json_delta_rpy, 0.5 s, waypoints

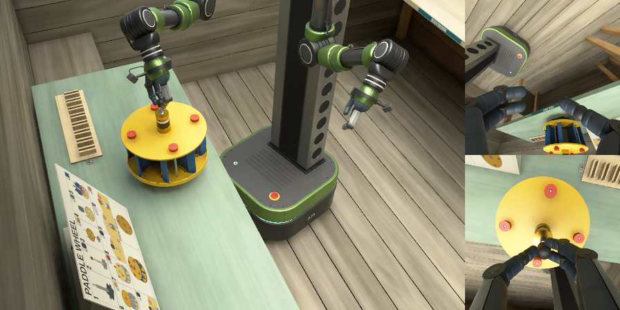R 650 118 279, 0 -1 -100, -5 -100 1, 11, tips 0 -15 145, 12 13 147, -12 15 147. L 234 480 202, 18 -30 -94, 87 50 0, 45, tips 0 32 129, 12 -30 130, -12 -31 131. Base. Camera 1231 1142 1230, -45 -54 -71, -76 64 -1

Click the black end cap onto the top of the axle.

{"right": {"position": {"x": 1.6, "y": 1.4, "z": -7.4}, "rotation": {"roll": -0.1, "pitch": 0.1, "yaw": -0.5}, "grip": 0.00, "thumb": {"thumb_x": 0.0, "thumb_y": 10.0, "thumb_z": -3.7}, "index": {"index_x": 0.0, "index_y": -7.3, "index_z": -2.8}, "middle": {"middle_x": 0.0, "middle_y": -9.0, "middle_z": -3.0}}, "left": {"position": {"x": 0.1, "y": -0.3, "z": 0.2}, "thumb": {"thumb_x": 0.0, "thumb_y": 1.0, "thumb_z": 0.2}, "index": {"index_x": 0.0, "index_y": 0.2, "index_z": -0.1}, "middle": {"middle_x": 0.0, "middle_y": -0.3, "middle_z": 0.1}}, "base": {"forward": -0.1, "left": 0.0, "turn_left": 0.0}}
